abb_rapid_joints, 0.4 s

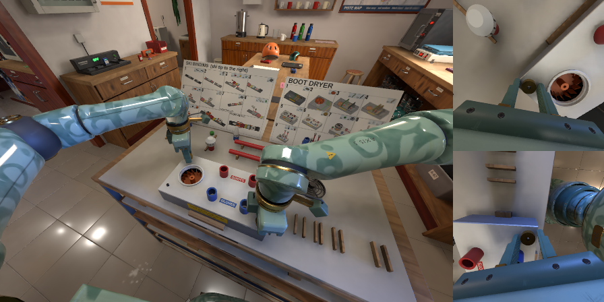R joints 108 20 -105 127 -115 89 -15, 322 -47 95, -1 1 -100, -100 -8 1, 35. L joints 90 44 -85 97 119 -108 18, 514 220 96, 2 -3 -100, -94 -35 0, 35. Torso joints 314. Base. Camera 156 14 494, 71 12 -70, 17 -98 0
T_ROB_R: MoveAbsJ [107.8,20.4,-105.2,127.2,-115.4,88.8,-15.3], vmax, fine, tool0;
T_ROB_R: g_MoveTo 35.3;
T_ROB_L: MoveAbsJ [90.4,44.1,-84.7,97.2,119.3,-107.7,17.8], vmax, fine, tool0;
T_ROB_L: g_MoveTo 35.3;
Set_torso [314.0];
Set_base [0.0,0.0,0.0];

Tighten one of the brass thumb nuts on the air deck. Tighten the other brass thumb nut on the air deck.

T_ROB_R: MoveAbsJ [112.3,19.4,-109.4,127.0,-110.5,82.2,-60.9], vmax, fine, tool0;
T_ROB_L: MoveAbsJ [95.6,44.2,-91.8,97.2,120.0,-102.2,62.6], vmax, fine, tool0;
Set_base [0.0,-0.1,0.0];
